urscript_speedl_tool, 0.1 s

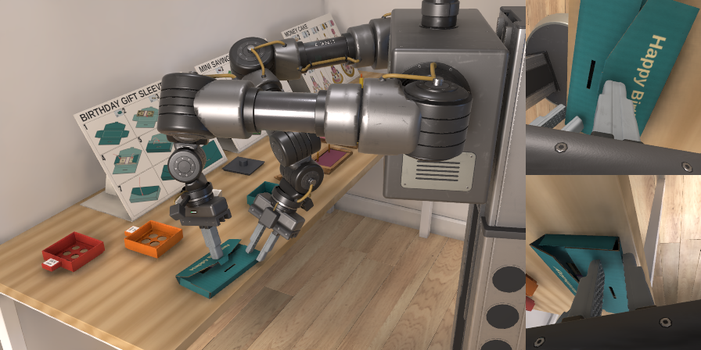R -39 708 1080, -49 86 -12, 75 35 -56, 21. L -125 690 1056, 23 96 -18, -77 29 57, 0. Base. Camera 736, -2 43 90, 100 4 0

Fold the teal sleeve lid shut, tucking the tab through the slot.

speedl(in_tool([0.004, -0.008, 0.016, 0.00, 0.00, 0.00]), a=5) # right
rq_move(209) # right
speedl(in_tool([0.014, -0.050, -0.073, -0.35, 0.03, -0.01]), a=5) # left
rq_move(255) # left
set_base([0.000, 0.000, 0.00])
